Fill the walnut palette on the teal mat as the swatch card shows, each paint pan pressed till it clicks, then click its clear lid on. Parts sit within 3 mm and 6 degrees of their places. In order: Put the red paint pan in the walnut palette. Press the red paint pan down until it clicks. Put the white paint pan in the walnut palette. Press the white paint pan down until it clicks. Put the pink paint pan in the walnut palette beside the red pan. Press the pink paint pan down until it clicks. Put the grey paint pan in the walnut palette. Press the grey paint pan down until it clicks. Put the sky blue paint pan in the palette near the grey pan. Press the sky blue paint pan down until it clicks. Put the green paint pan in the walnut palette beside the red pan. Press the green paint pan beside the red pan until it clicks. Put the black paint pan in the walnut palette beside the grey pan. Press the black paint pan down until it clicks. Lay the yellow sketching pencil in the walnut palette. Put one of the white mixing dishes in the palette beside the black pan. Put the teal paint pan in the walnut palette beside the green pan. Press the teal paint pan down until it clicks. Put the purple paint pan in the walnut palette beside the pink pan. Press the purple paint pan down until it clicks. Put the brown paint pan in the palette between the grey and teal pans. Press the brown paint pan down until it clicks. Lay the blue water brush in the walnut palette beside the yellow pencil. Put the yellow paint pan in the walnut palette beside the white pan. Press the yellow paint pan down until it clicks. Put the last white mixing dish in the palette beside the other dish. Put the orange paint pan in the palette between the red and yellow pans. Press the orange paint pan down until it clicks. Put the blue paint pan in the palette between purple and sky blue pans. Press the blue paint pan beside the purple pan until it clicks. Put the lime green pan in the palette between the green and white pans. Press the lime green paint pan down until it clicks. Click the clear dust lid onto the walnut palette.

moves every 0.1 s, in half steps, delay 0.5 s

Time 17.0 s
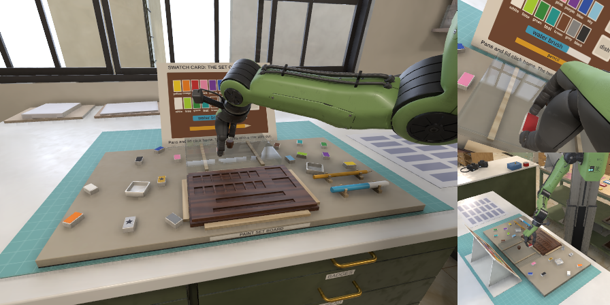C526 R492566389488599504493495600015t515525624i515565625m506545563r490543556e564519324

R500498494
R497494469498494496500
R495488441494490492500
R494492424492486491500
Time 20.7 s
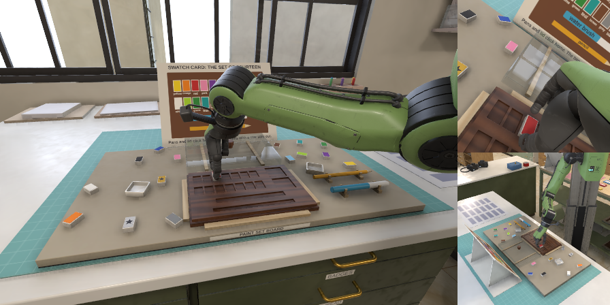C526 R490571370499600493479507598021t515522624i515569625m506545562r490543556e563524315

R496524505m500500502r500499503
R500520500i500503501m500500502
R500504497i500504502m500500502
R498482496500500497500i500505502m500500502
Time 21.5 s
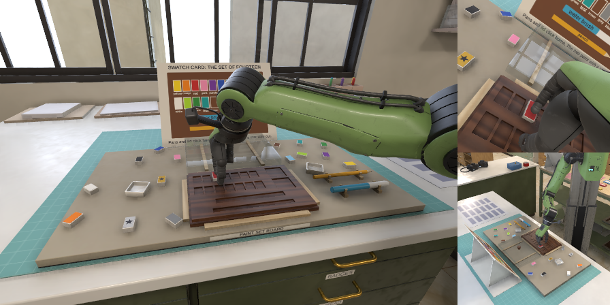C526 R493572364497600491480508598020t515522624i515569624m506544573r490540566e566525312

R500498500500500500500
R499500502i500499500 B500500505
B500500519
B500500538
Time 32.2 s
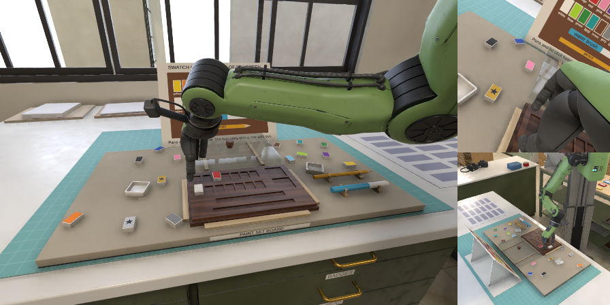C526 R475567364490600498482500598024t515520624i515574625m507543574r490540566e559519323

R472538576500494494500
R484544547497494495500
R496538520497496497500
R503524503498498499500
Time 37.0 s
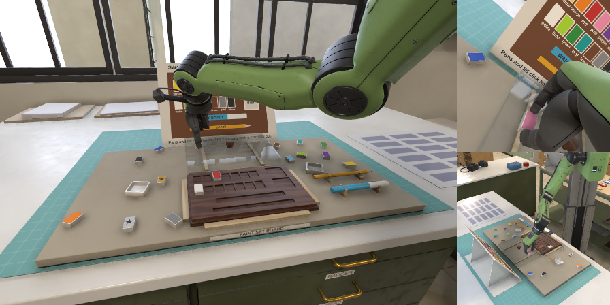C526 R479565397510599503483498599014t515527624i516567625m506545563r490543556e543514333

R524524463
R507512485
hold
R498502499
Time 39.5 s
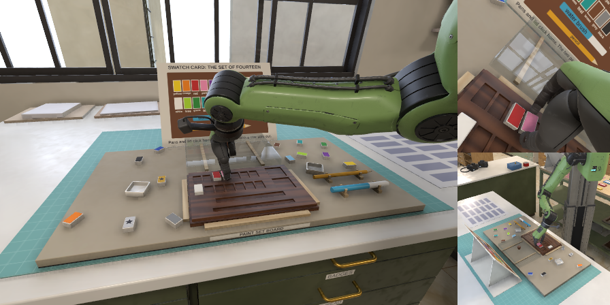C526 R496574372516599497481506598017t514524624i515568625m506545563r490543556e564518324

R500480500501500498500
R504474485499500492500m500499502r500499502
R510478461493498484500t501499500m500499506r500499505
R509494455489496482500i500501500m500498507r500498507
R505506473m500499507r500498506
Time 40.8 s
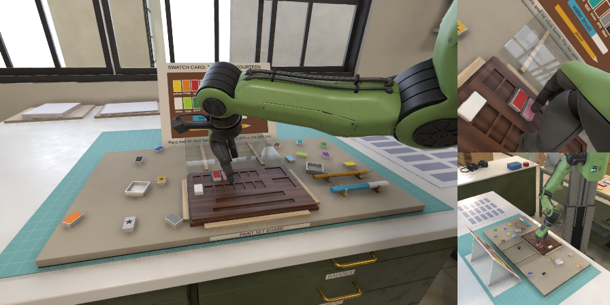C526 R498571365525597493480512597020t515522624i515570624m506543573r490540565e562520322

Ri500499499
R500498497i500498499
hold
R488496490500490503500
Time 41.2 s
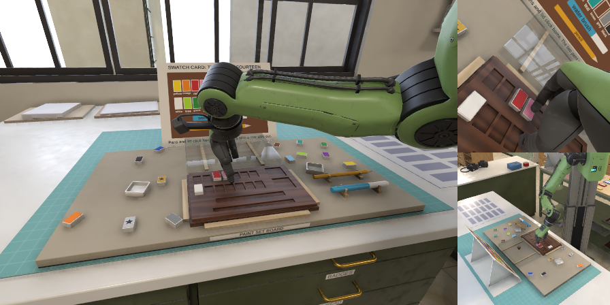C526 R498571365525597493480512597021t515522624i515572625m506543574r490540566e563520322

R473486467501472508500
R457484442500458516500
R443492428499454520500
R435502419496454523500
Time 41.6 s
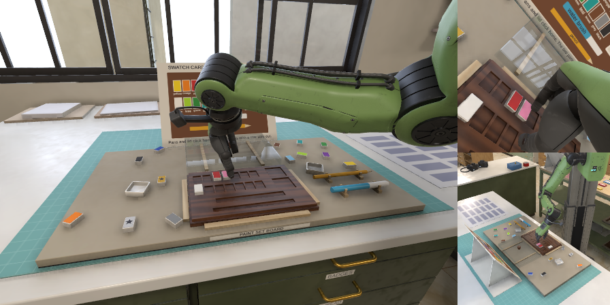C526 R498568365526596494480511597021t515522624i515573625m506543574r490540566e562519323

R429510416496456523500
R432516416496456523500
R434522417501456524500
R449520433502464520500
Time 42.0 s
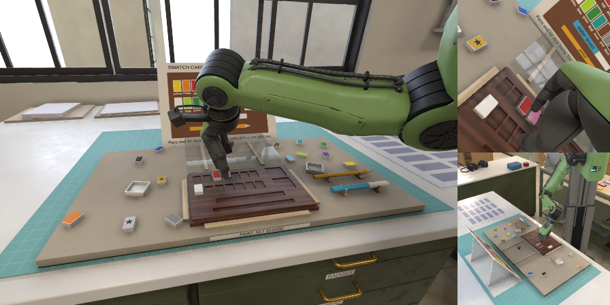C526 R493566359521598498463510593021t515522624i515572625m506543574r490540566e564521320

R476512464502482510500
hold
hold
hold
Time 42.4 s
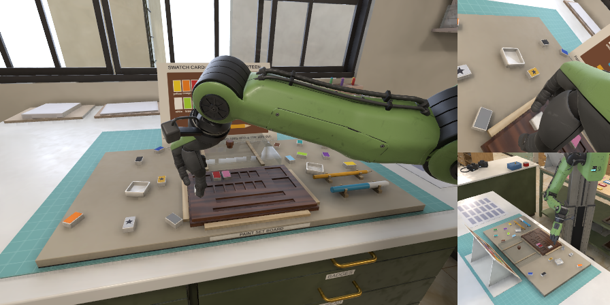C526 R479567344506600500435504576021t515522624i515572625m506543574r490540566e564526308

hold
R500500497
R500502497
hold
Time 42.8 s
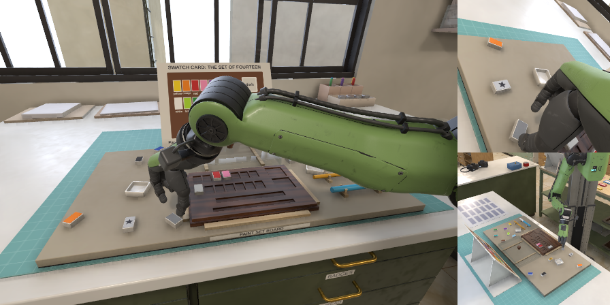C526 R472570335497600502424496565021t515522624i515572625m506543574r490540566e564528300

R498500499500500500500
R498500499
hold
hold
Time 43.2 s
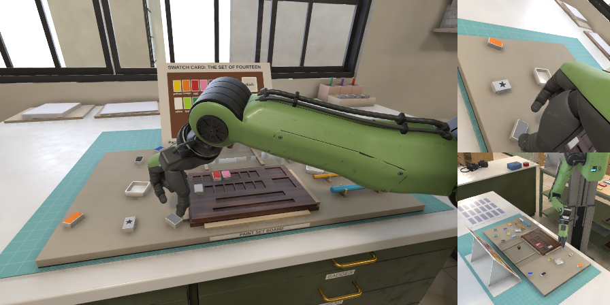C526 R472570335497600502424497565021t515522624i515572625m506543574r490540566e564528300

R500510500e502510501
R500524500e502526501
R500536500e502538501
R500536500e500536500
R500524500e500524500
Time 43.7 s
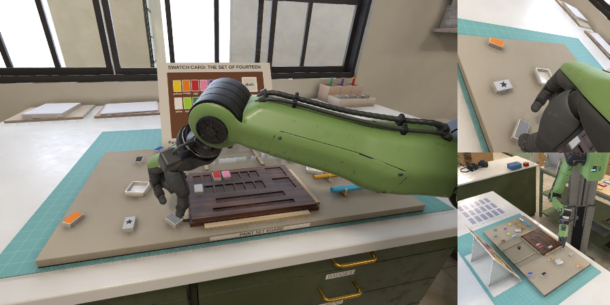C526 R472570335497600502424497565021t515522624i515572625m506543574r490540566e564529300

hold
hold
hold
hold
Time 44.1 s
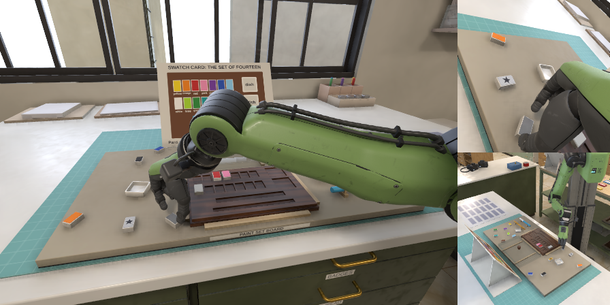C526 R472574335497600502424497565021t515522624i515572625m506543574r490540566e564533300

Rt500504500i500497500
Ri500496500
Rt500504500i500496500
Rt500504500i500496500
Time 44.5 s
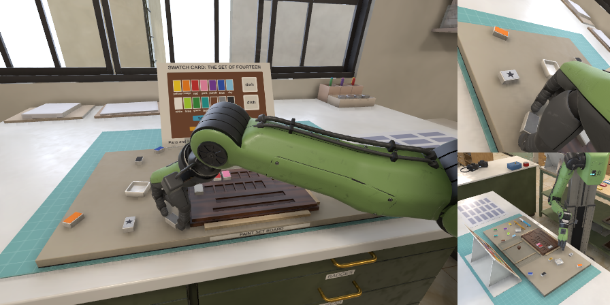C526 R472577335497600502424497565021t515522624i515572625m506543574r490540566e564536300

Ri500496500
Rt500501500i500498500
Rt500506499i501494499m500500499r500500499
Rt501511497i502489497m500500497r500500497
Rt501512497i502488497
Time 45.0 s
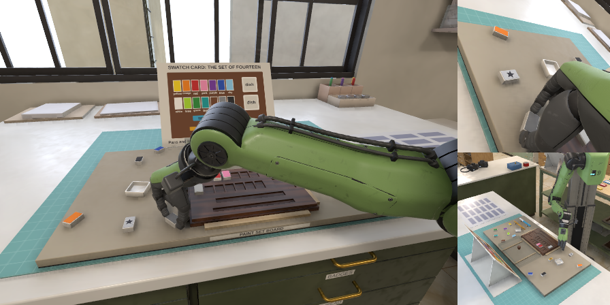C526 R472577335497600502424497565016t515526624i515569625m506543574r490540566e564536300

Rt501513497i501487497m500500497r500500497
Rm500500497r500500497
Rm500500497
Rm500500497r500500497
hold
Rm500500497r500501497
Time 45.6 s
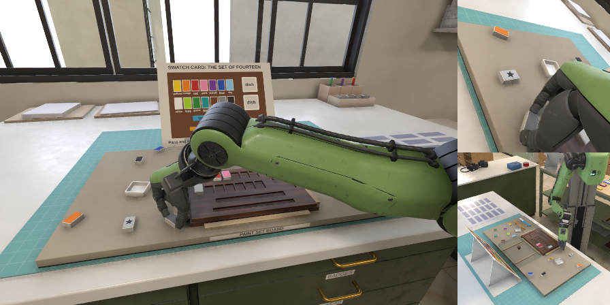C526 R472577335497600502424497565014t515527624i516567625m506543571r490540563e564536300

hold
Rm500500497r500501498
hold
Rm500501498r500501499
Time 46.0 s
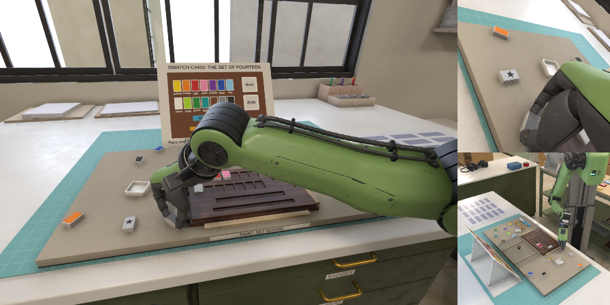C526 R472577335497600502424497565013t515527624i515567625m506543567r490540559e564536300

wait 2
R500494500
R500482500e502482501
R499468502e500466500
R500462500e500458500
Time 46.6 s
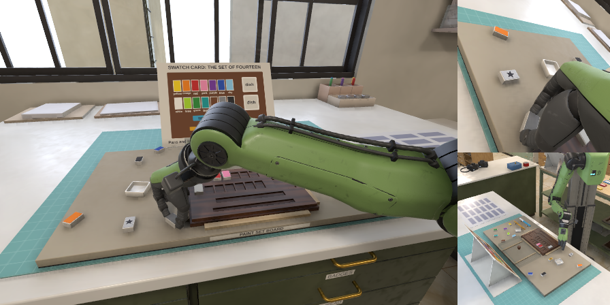C526 R472577335497600502424497565014t515527624i515567625m507544563r490542556e564536300

R500470500e500468500
hold
hold
hold
hold
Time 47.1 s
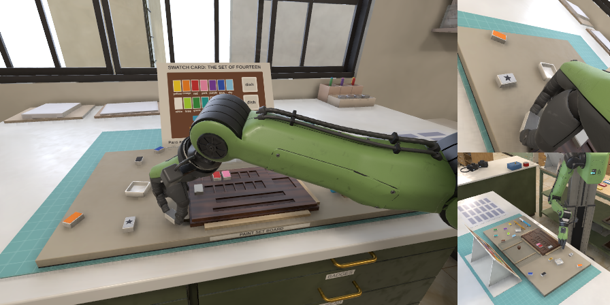C526 R472574335497600502424497565014t515527624i515567625m507544563r490542556e564533300

R507496504500502500500
R539488528497520495500
R574480555496538489500
R597480572500544484500
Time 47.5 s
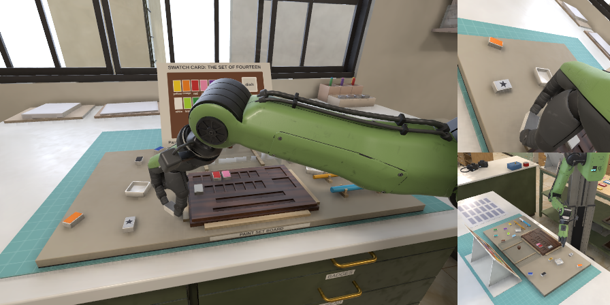C526 R472570335497600502424497565014t515527624i515567625m507544563r490542556e564529300

R601488573504544483500
R601494573506546481500
R598496570507548482500
R589510562506550484500
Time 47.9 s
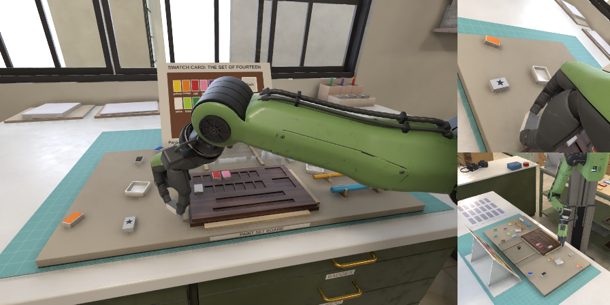C526 R475569337498600501427498568014t515527624i515567625m507544563r490542556e566528302

R574522552503548490500
R544518532502532494500
R518506513
hold
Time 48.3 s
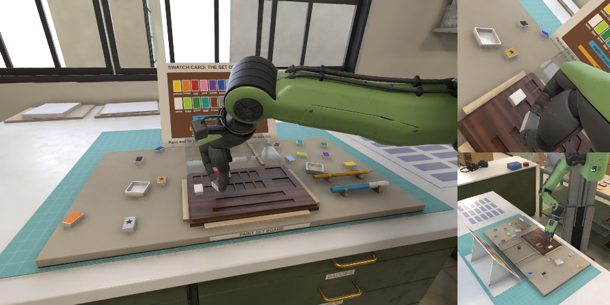C526 R495567351510600501452504588014t515527624i515567625m507544563r490542556e576519317

R500498500
R500500500
R501510498499498502500
R503518497
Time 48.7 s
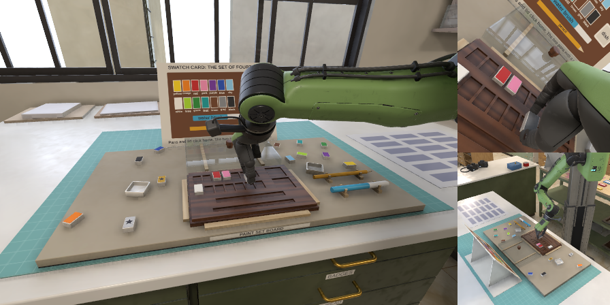C526 R510570361517599499482504598014t515527624i515567625m507544563r490542556e580513323

R503520497499498502500
R500516500499498502500
R497510500
R495504503
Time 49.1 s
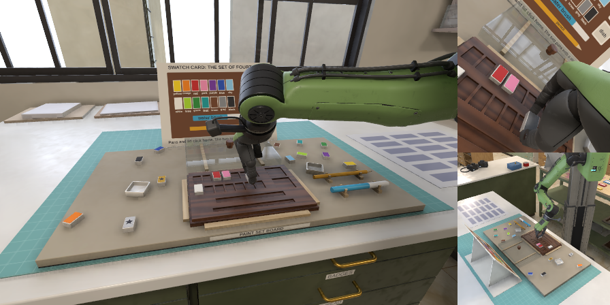C526 R510570361518598499482504598014t515527624i515567625m507544563r490542556e580513324

R495500503
R496500505
R497500503
hold
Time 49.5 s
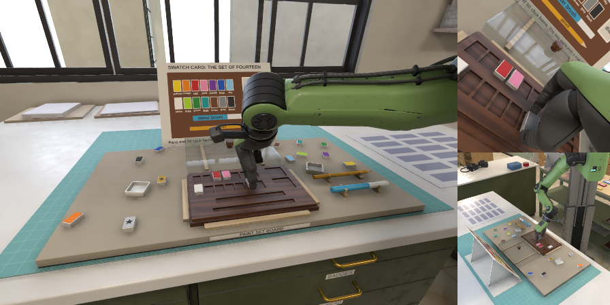C526 R511573361516599498481505598014t515527624i515567625m507544563r490542556e580513322

Rt500513497m500501500r500501500
hold
Rt500510498i502491498
Rt500504499i500497499m500499500
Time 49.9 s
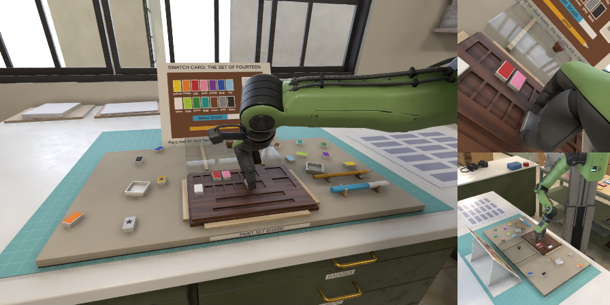C526 R510574362516599498481505598014t515527624i515567625m507544563r490542556e579514322

Rt500499500i500501500m500499500r500499500
Rt501498500i500502500
Rt500497500i500504500
Rt500497500i500505500
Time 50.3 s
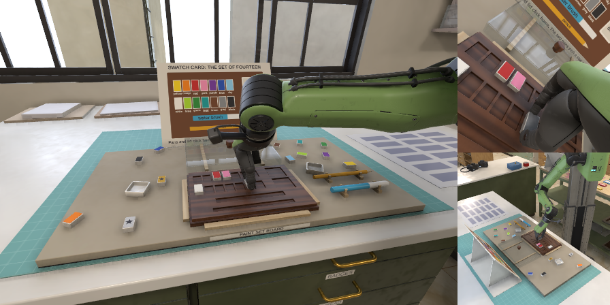C526 R510574362516599498481505598015t515526625i515566625m507545563r490543556e579514322

hold
hold
R500498500
R498486499501500498500
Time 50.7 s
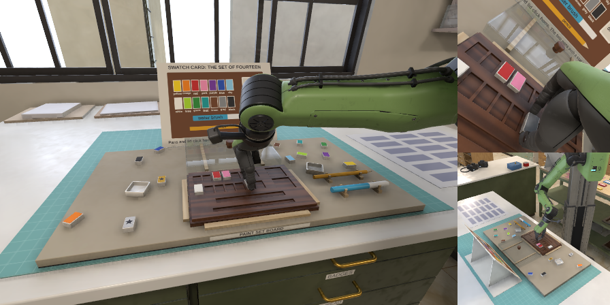C526 R510574362516599498481505598018t515524625i515568625m507544563r490542556e579514322

R501476493503500497500m500500503r500499502
R508476472498500487500m500499506r500499505
R518488455491498479500m500498507r500498506
R513502464490498484500m500499507r500499506
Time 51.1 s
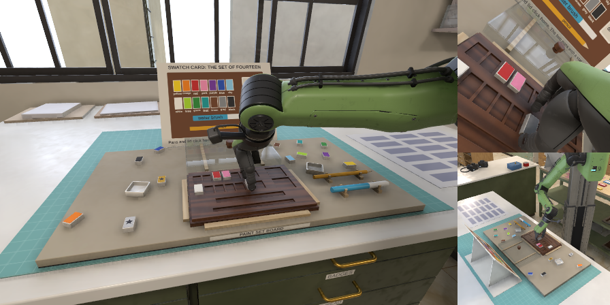C526 R510574362516599498481505598022t515522625i515572625m507544563r490542556e579514322

R504512485m500500505r500500505
R500522500496500499500m500501504
R499526504i500499500r500500502
R500522503
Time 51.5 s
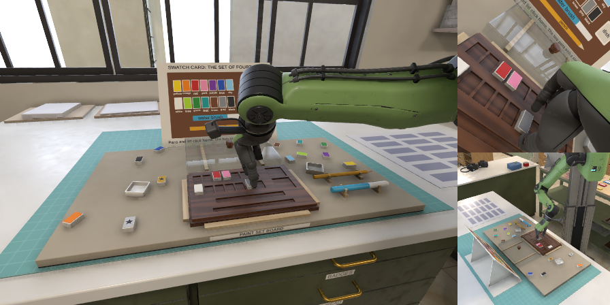C526 R511570359522598497481507598022t515521625i515572625m507544567r490541559e579514323

R502516501i501502501
R501496498498500499500
R498476496500500497500i501504502
R497474497501500498500i500503501
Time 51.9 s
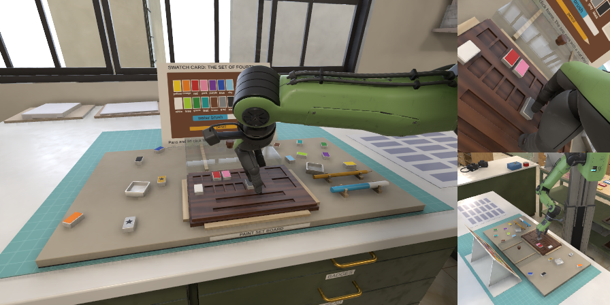C526 R512571356526596494480511597021t515521625i514571625m507543573r490541565e578516320

R498486496i499500500
Ri500499499
hold
R502500504502500501500t500498500i500502500
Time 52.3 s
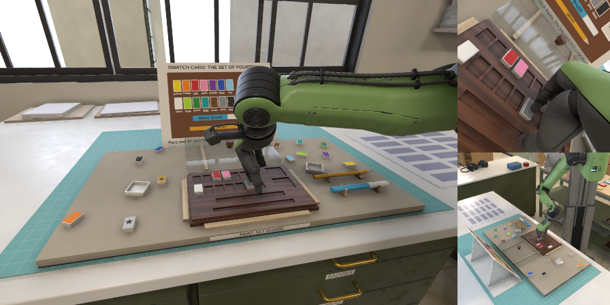C526 R512571356527596495480511597022t515521625i515572625m507543574r490540566e578516320

R519492524511500509500
R541486548520498517500
R558488568523496517500
R565494581521496512500
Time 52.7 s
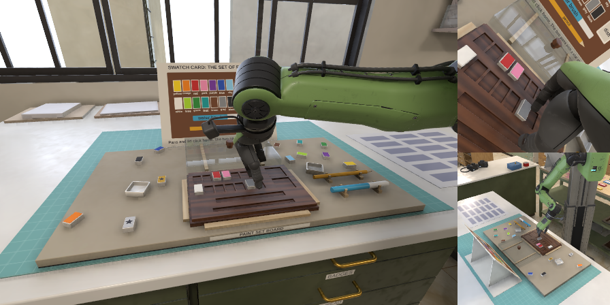C526 R512568356527596496480510598022t515521625i515572625m507543574r490540566e578515321

R564500588516498509500
R563504590513498506500
R564506591509498505500
R565508590506498505500
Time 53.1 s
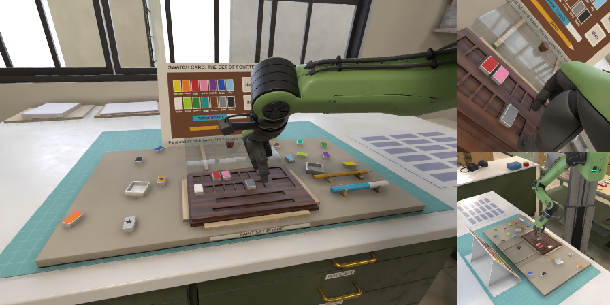C526 R517566362520598505479500598025t515520625i515574626m507543574r490540566e584509326

R565516584498498509500
R557526572491498513500
R541532551486496517500
R527532530483496520500
